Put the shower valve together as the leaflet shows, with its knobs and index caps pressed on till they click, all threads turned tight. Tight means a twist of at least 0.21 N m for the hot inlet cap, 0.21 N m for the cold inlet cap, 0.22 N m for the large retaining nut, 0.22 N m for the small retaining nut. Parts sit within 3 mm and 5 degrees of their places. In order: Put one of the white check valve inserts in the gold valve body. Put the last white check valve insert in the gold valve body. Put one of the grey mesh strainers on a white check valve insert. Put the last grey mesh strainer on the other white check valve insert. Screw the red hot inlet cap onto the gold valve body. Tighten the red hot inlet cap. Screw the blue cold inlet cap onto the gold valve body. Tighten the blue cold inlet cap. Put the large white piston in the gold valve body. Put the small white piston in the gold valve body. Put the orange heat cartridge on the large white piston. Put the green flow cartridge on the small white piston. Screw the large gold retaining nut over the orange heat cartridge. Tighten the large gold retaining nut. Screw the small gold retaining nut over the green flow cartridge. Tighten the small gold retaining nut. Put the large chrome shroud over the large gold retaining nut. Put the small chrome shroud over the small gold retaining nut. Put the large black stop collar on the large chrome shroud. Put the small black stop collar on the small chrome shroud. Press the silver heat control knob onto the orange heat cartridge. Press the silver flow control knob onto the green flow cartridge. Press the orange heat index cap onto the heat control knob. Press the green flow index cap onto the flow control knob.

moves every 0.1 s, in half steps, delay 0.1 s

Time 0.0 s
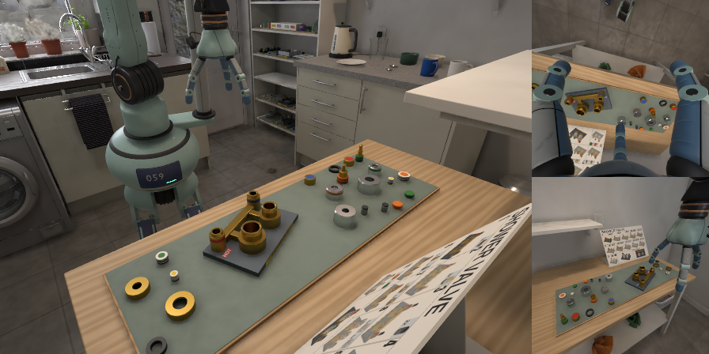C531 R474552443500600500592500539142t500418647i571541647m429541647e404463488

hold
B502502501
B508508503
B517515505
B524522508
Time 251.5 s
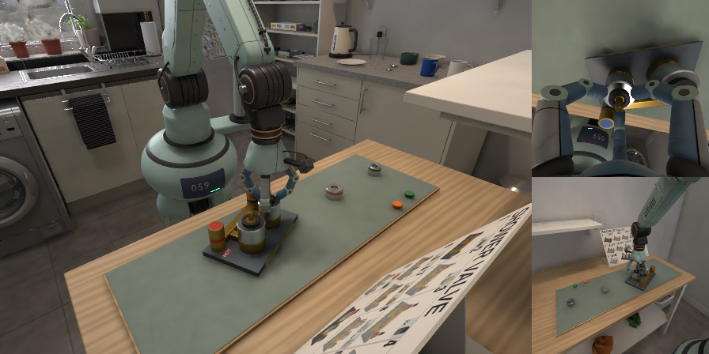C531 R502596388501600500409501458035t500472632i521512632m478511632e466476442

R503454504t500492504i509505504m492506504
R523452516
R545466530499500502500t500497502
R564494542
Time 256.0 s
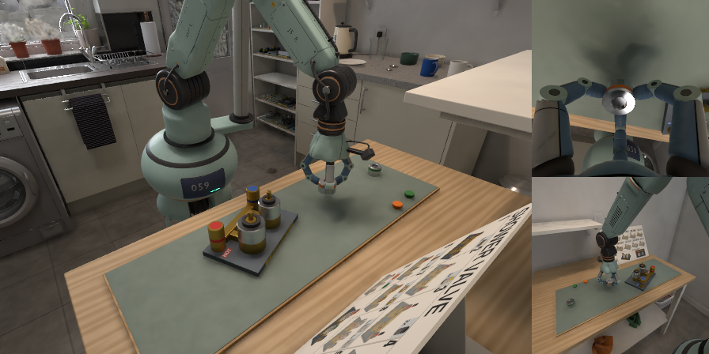C531 R537601409501600500409501458037t500471633i522514631m479512631e483481446

R433448438t500515492m516490489
R431448437i482486487m516491490
R431450437
R431450437
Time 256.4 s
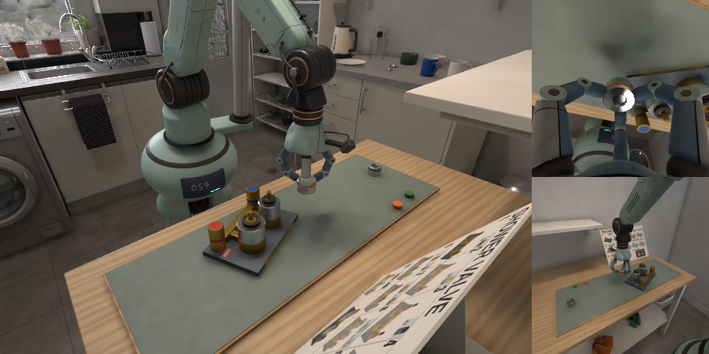C531 R521589396501600500409501458037t500470633i522515631m480512631e472476445

R430464436
R425482432i483485487m515491490
R424496429
R428504431
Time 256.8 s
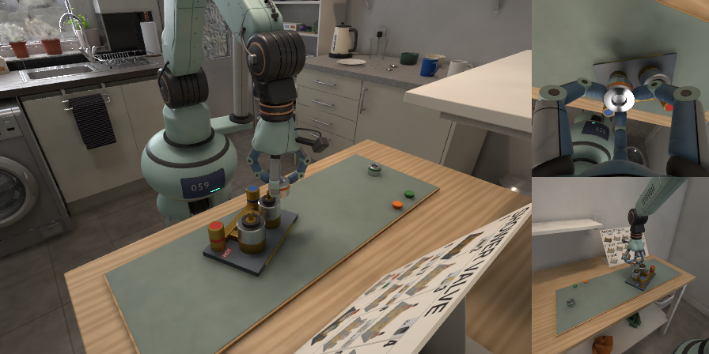C531 R505583381501600500409501458037t500470633i522515631m480512630e465474444

R442508447
R458506464
R480504483i483484487m515491491
hold
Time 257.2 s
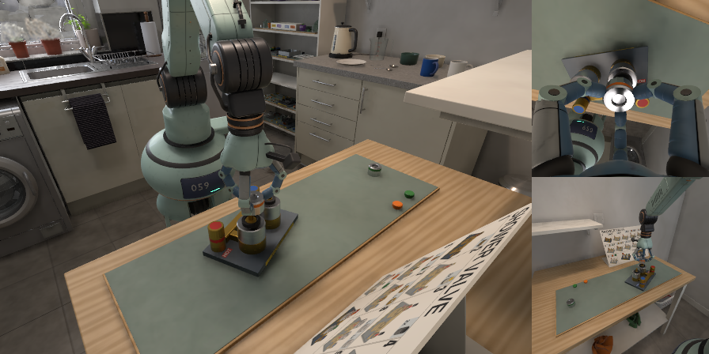C531 R493584371501600501409501458037t500470633i523513631m480512631e462476438

hold
hold
R496500500
R493500501
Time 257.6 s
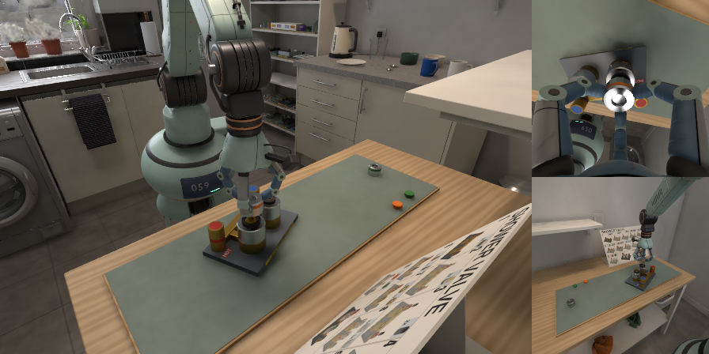C531 R493584371500600500409500458037t500470633i523513631m480512631e462477438

R495500502
R499502502
R500506500
R500512500
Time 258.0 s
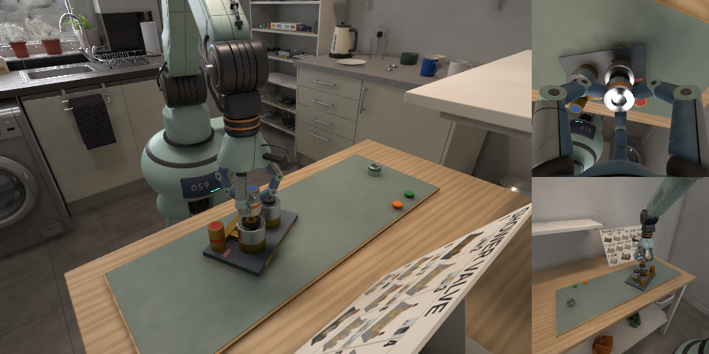C531 R492585371500600500409500458037t500470633i523513631m480512631e462476438

R500516500
R500516500t500516491m514490491
R500518500
R499516502
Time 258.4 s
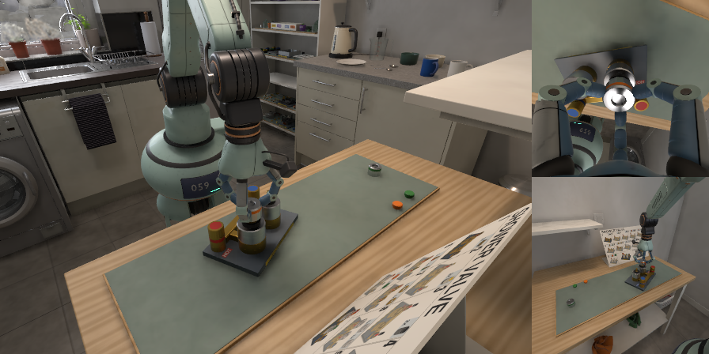C531 R492588371500600500409500458037t500470633i523512631m480512631e462477437

R499514502
R500514500
R500518500
R500524500
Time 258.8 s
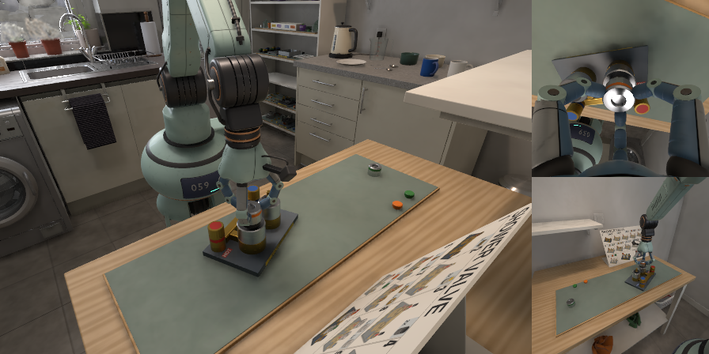C531 R492590371501600499409500458037t500470632i524512631m480512631e463478436

R499528502t500515493i480490488m517490488
R499532502
R499532502502500501500
R499528502i480490490m517491491
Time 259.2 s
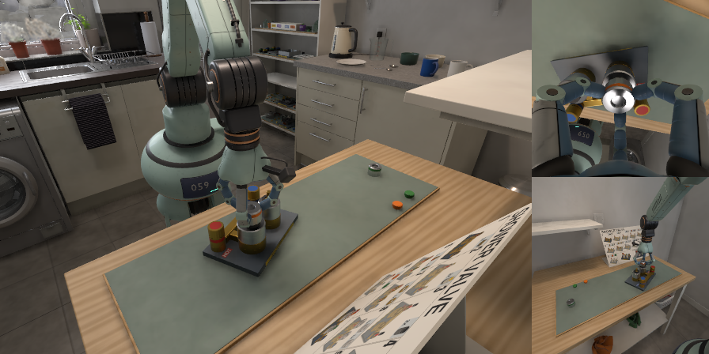C531 R492591371501600499409501458038t500469631i523512628m479512628e463478436

R499516502
R499506502
R499498502
R499492502
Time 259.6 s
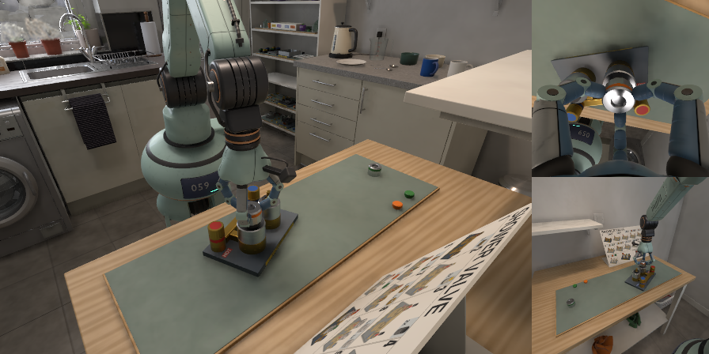C531 R492590371501600500409501458037t500470632i523512629m479512629e462478436

hold
Rm517490488
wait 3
R499500502t500511495i485492491m513492491
Rt500504499i494497498m505497498
Rt500499501i501500500m499500500
Rt500497504i502501500m497502500
Rt500495506i504502502m496502500
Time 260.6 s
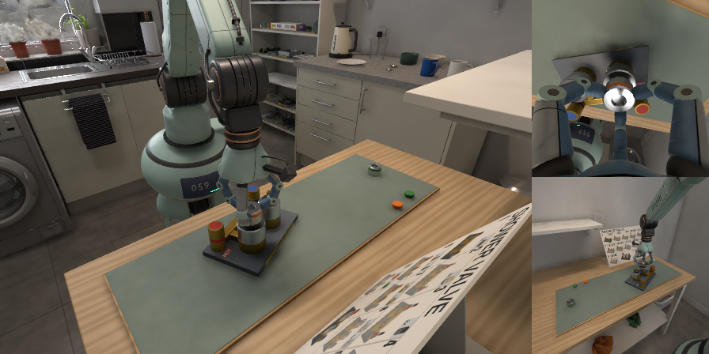C531 R492590371501600500409501458038t500469633i523513631m479512631e462478436

Rt500497504i503502502
Rt500499501
Rt500503497i504503503
R499500497
